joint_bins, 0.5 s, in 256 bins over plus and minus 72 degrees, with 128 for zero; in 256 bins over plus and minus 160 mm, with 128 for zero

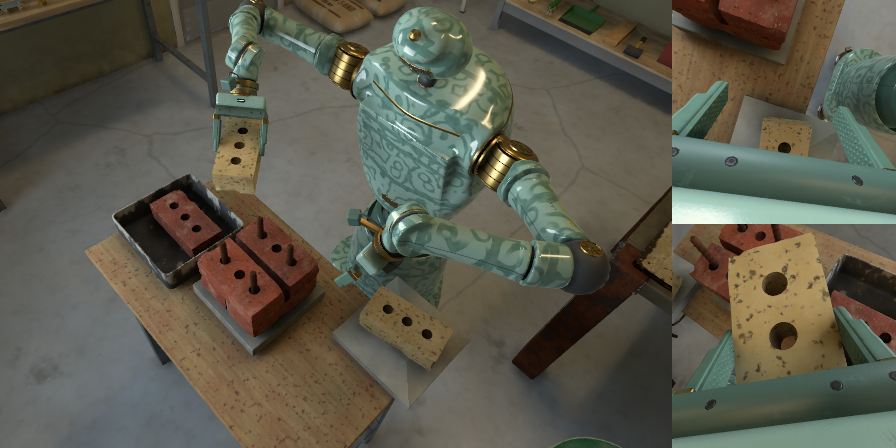R joints 126 81 -93 133 -103 64 -5, 494 -235 1000, 53 49 -70, 68 -73 1, 92. L joints 126 54 -100 117 -91 79 -46, 489 149 947, 6 -41 -91, -99 -11 -2, 105. Torso joints 186. Base. Camera 959 447 1762, -49 -39 -78, -70 71 9

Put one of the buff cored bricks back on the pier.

133 87 122 123 79 148 201 189 110 176 127 135 151 111 87 255 128 128 128 128
